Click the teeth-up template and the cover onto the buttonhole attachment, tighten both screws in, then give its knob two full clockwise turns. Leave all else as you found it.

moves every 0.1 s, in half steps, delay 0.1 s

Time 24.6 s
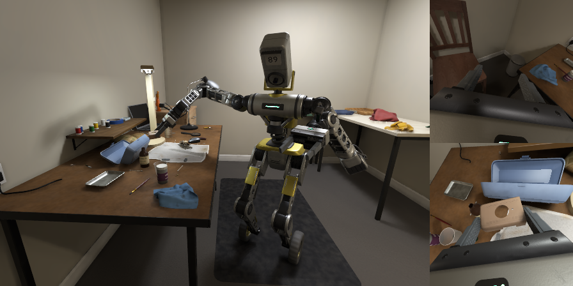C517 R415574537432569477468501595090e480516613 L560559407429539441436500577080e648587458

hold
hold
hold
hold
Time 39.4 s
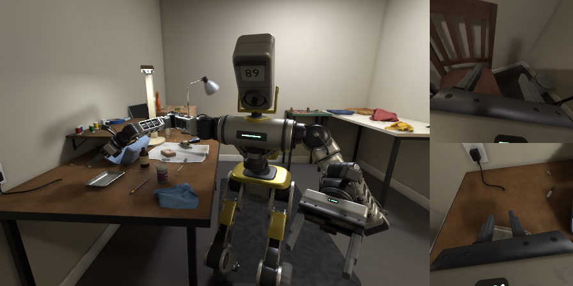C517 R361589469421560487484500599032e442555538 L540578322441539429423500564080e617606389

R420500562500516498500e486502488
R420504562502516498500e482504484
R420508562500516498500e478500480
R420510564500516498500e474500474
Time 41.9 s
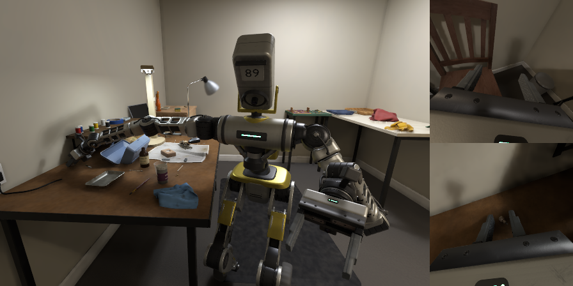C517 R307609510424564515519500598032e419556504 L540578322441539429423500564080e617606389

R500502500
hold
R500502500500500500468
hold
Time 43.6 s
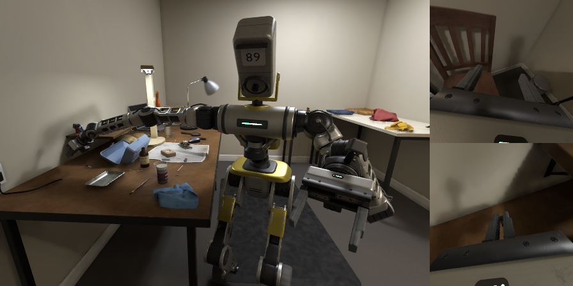C517 R307595510424564515519500598009e419543505 L540563322441539429423500564080e617592388

R500484500e498474492 L500484500e504476510
R500496498
hold
hold
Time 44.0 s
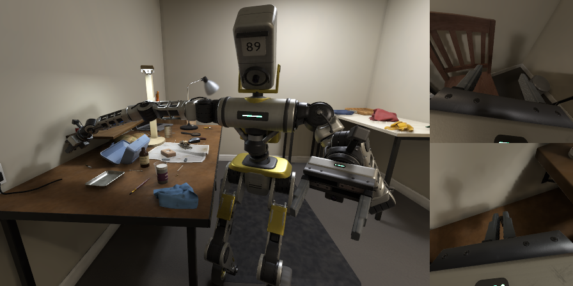C517 R307591510424564515519500598009e418537504 L540559322441539429423500564080e617587389

hold
R510496494500494500500
R524492484500486498500
R544484470500472498500
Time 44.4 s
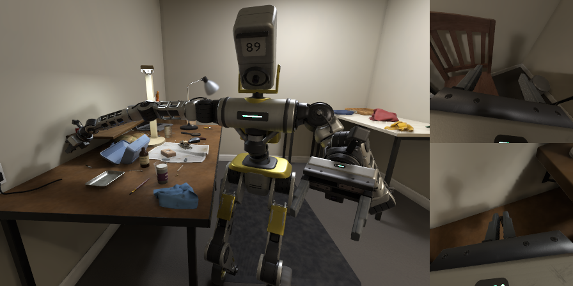C517 R308591509424564514518500598009e419537506 L540559322441539429423500564080e617587389

R562478456500460500500
R580472444498450500500
R592470434498442500500
R600472430500436500500e564506572
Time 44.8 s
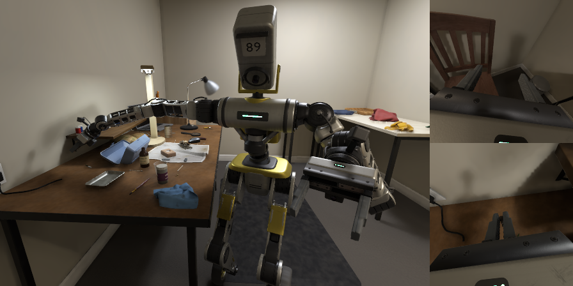C517 R321586500424564493490500600009e430535525 L540559322441539429423500564080e617587389

R604476428500434500500e558514558
R606478424500432498500e552526544
R608478422500430498500e542530532
R610478420498430498500e530530520
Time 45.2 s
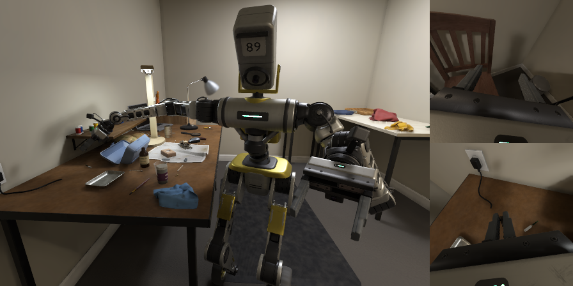C517 R342580485435564459446499584009e443538538 L540559322441539429423500564080e617587389

R610482422498430498500e520534510
R610484422500430498500e506528500
R610488422500428498500
R610488422498428498500
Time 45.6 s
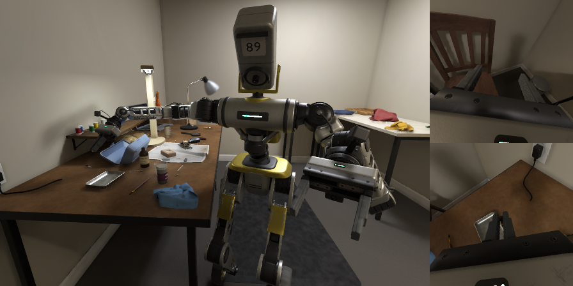C517 R366576468464565433412500547009e448544541 L540559322441539429423500564080e617587389

R612490422498430498500
R610492422500430500500e472506478
R606494426500432500500e464506470
R594498434500440498500
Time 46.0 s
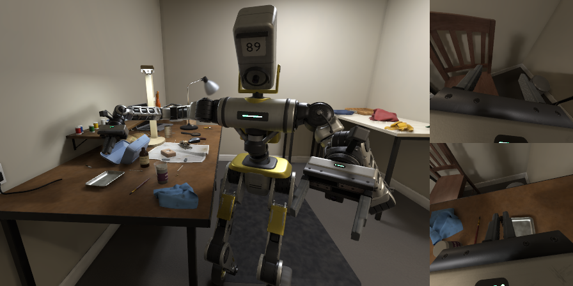C517 R390574452502564424400500496009e444546538 L540559322441539429423500564080e617587389

R580500446500450498500
R556502462500464498500
R534502478500480500500
R516500490500490500500
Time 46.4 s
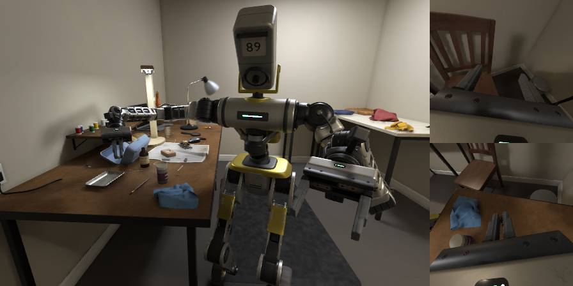C517 R407574440531565430408500460009e437544532 L540559322441539429423500564080e617587389

hold
hold
hold
hold
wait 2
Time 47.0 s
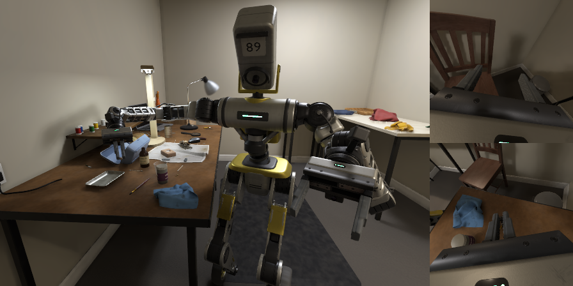C517 R409574438534565432410500456009e436544531 L540559322441539429423500564080e617587389

hold
R500500502 B498500500
B490500500
B479500500
B468500500
B459500500
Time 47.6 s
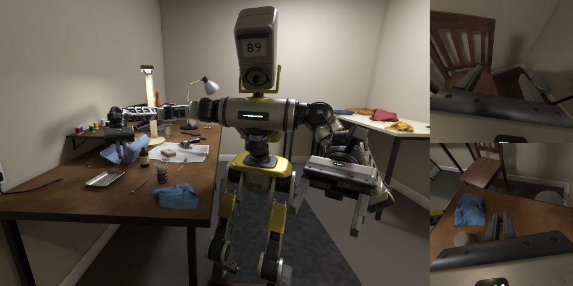C517 R410574442534565432410501456009e438544535 L542559326441539429423500564080e619587393

B451500500
B444500500
B438500500
B435500500
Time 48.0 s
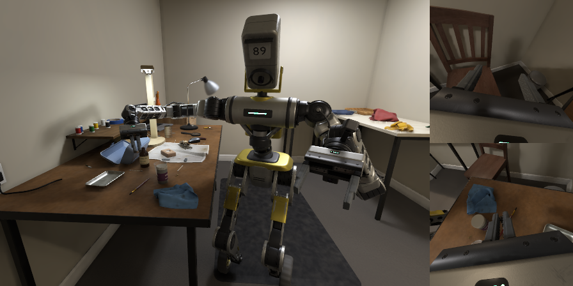C517 R419574461534565432410500456009e446544554 L550559345441539429423500564080e627587412

B434500500
B435500500
B437500500
B441500500
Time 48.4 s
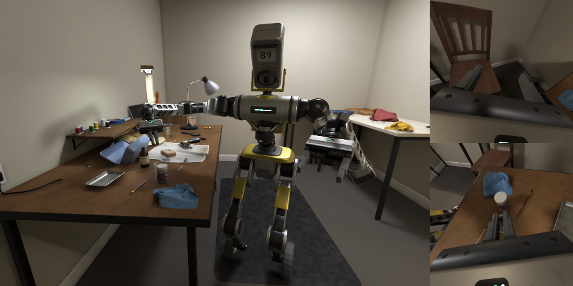C517 R431574488534564432410500456009e458544581 L562559371441539429423500564080e639587438

B446500500
B454500500
B462500500
B472500500
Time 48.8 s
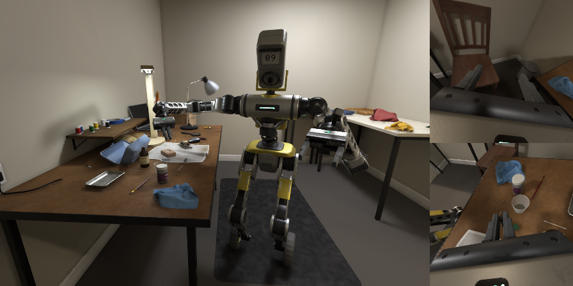C517 R441574510534564431410500456009e468544602 L572559393441539429423500564080e649587460

B483500500
B493500500
hold
hold
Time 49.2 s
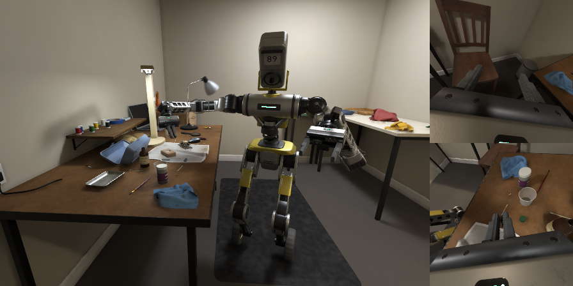C517 R444574517534564431410500456009e472544610 L576559401441539429423500564080e653587468

hold
hold
R506504498502494502500
R514508494506486506500
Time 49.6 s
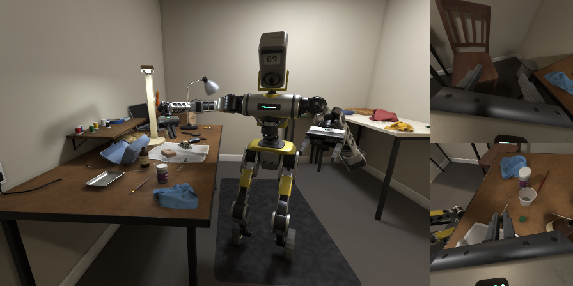C517 R444574517534565432410500456009e472544610 L576559401441539429423500564080e653587467

R524516490510472510500
R534524486512460512500
R542532482512450514500
R548538480512444512500
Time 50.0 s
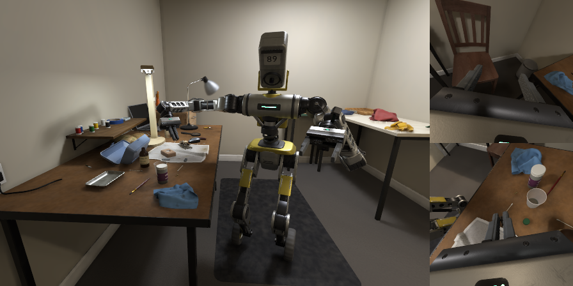C517 R449577515542571443421498439009e467541605 L576559401441539429423500564080e653587467

R550544480512440508500
R550546478508440502500
R550548478506440496500
R548550480504440492500
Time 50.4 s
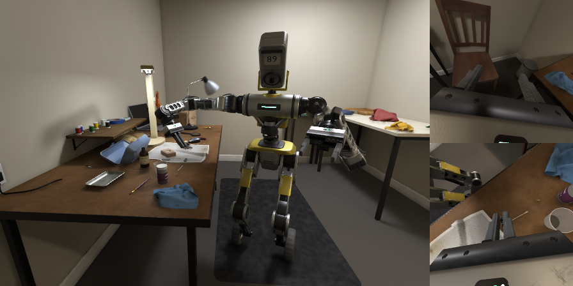C517 R460586510557577471455500411009e458536592 L576559401441539429423500564080e653587467

R548554480500442486500
R546554480498444482500
R540554482496452482500e484504404
R534550486496462484500e492508414
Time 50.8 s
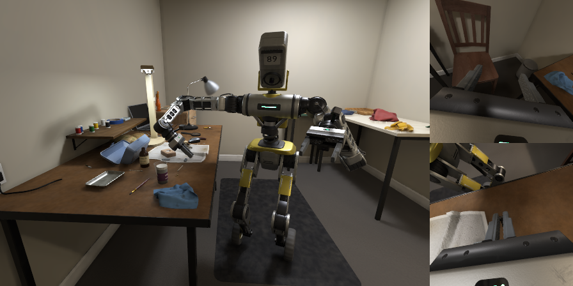C517 R471598506570571501498503400009e451535571 L576559401441539429423500564080e653587467

R522544490498476488500
R512536496498488494500
R504524500498496498500
R500514500500498500513
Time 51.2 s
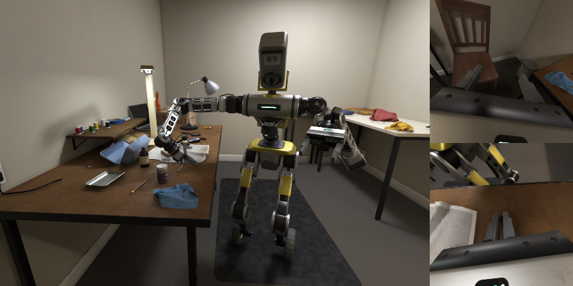C517 R476608504575564515519500402009e450537557 L576559401441539429423500564080e653587467

hold
R500504498
hold
hold
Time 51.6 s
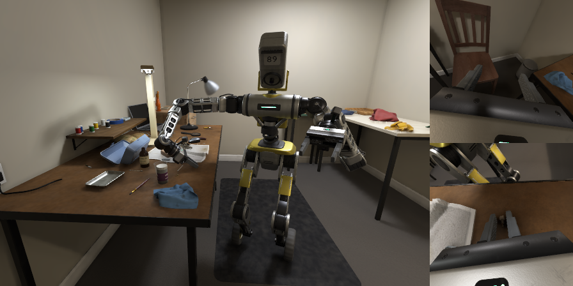C517 R476609504575564516520500402021e450538556 L576559401441539429423500564080e653587467

R500498498
R498490496
R494474492500506500500
R488460488498512502500
R480446478498520502500
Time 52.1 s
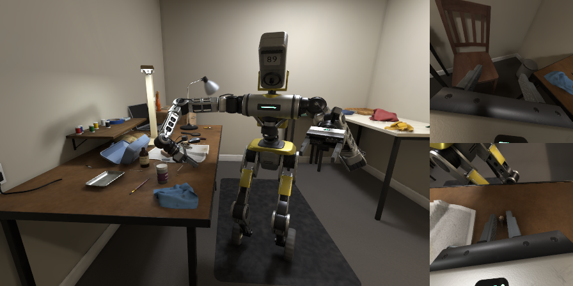C517 R475607503575564514518500402022e450537556 L576559401441539429423500564080e653587467

R472436468500526502500
R464430458502532504500
R458428454500538504500
R456430452500540504500e502476512
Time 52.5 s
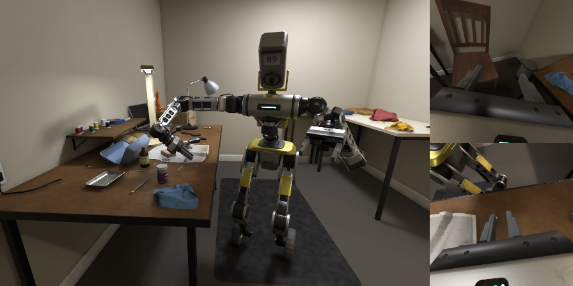C517 R469593496575566500499500400022e450534561 L576559401441539429423500564080e653587467

R456434452500540504500
R458440452500538504500
R462450458502534504500
R470464468502526502500
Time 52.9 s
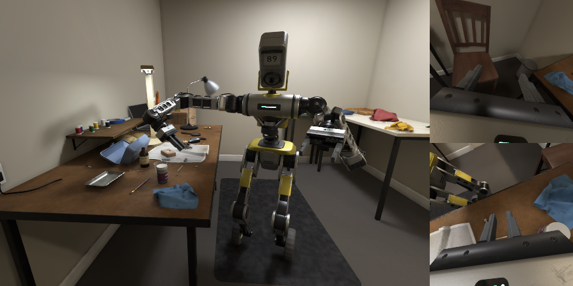C517 R460579486570568478470500405022e450530563 L576559401441539429423500564080e653587467

R482478478500516502500
R490490488500508502500
hold
hold
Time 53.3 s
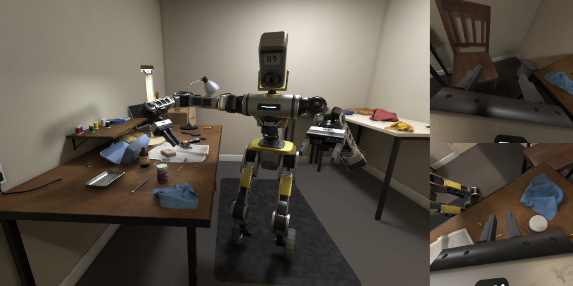C517 R455573481565570469457500410022e451528562 L576559401441539429423500564080e653587467

hold
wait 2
B500500495
B500500486
B500500475
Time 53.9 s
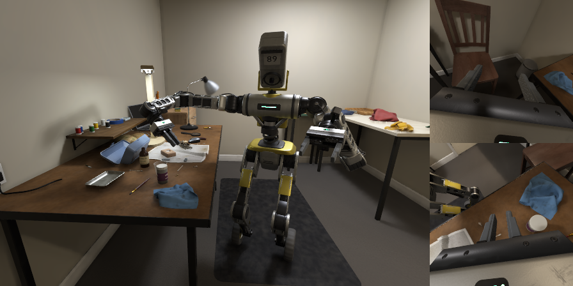C517 R455573481565570469456500410022e451528563 L575559401441539429423500564080e652587467

R498500502 L498500500 B500500466
B500500457
B500500449
R500500502498502500500 L498500500 B500500441
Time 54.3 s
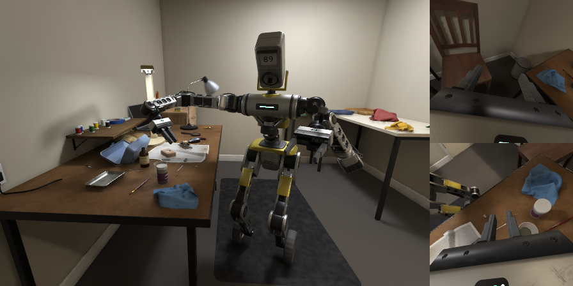C517 R449573494561570463448500415022e453528576 L561559402434539436430500571080e644587460

B500500435
B500500429
B500500425
L500500502 B500500422
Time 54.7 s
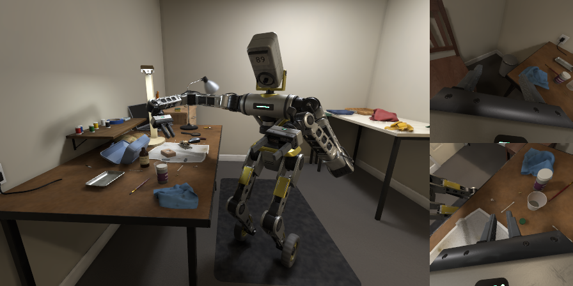C517 R441573521552570451432500427022e461528601 L532559409423539450445500584080e626587450

B500500421
B500500421
B500500421
B500500423
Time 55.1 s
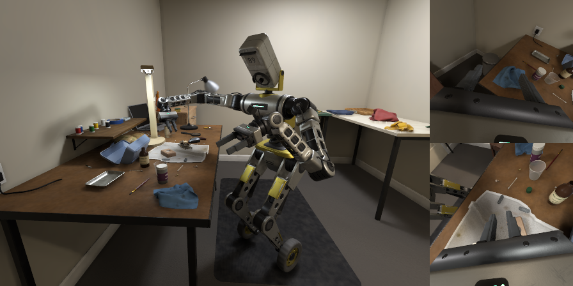C517 R439573555539569439416500446022e478528628 L501559424413539469467500594080e601587442

B500500427
B500500432
B500500438
B500500444
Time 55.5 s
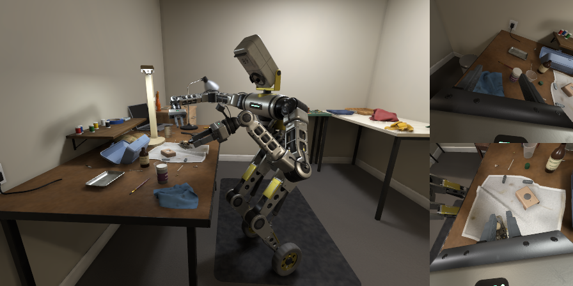C517 R444573587524569432406500466022e498528649 L475559445409539489489500599080e577587440

L500500498 B500500452
B500500461
R500500498 L502500498 B500500470
L502500498 B500500480
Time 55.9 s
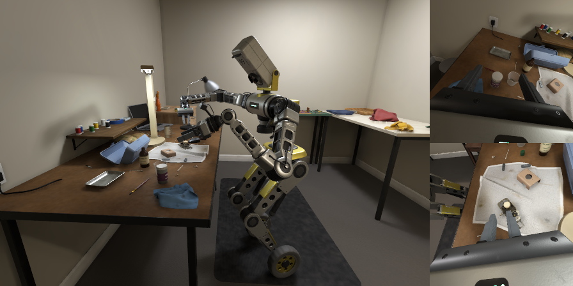C517 R452573607514569429402500480022e515528660 L461559462408539503504500600080e561587441

B500500490
R498500498500498498500 L502500498
hold
L500500500
